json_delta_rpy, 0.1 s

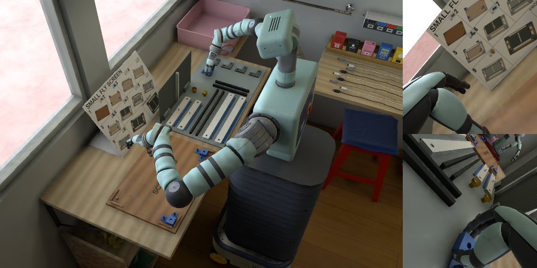R 499 -447 27, 10 -1 -99, 10 99 0, 28, tips 13 18 104, 18 58 105, 3 60 105. L 516 252 130, 10 -1 -99, -99 0 -10, 81, tips 13 10 103, 18 -89 104, 3 -90 105. Base. Camera -138 1074 1384, 27 -60 -75, -91 -41 0

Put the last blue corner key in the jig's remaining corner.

{"right": {"grip": 0.15, "index": {"index_x": -0.9, "index_y": -0.9, "index_z": -0.3}}}
